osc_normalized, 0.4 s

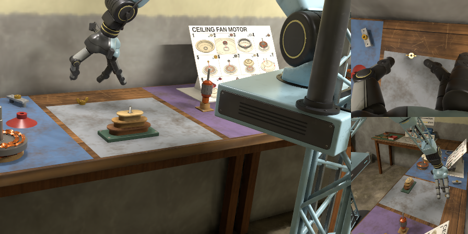R 802 82 107, 44 6 -90, -20 -97 -16, 76, tips 0 -51 176, 30 122 160, 0 48 178, -30 122 159. Camera -452 1152 540, 59 -74 -32, -75 -65 10

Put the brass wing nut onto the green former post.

[0.093, 0.002, -0.161, -0.067, 0.327, -0.001, 0.18, 0.000, 0.042, 0.000, 0.000, 0.000, 0.000, 0.000, -0.042, 0.000, 0.000, 0.000, 0.000]
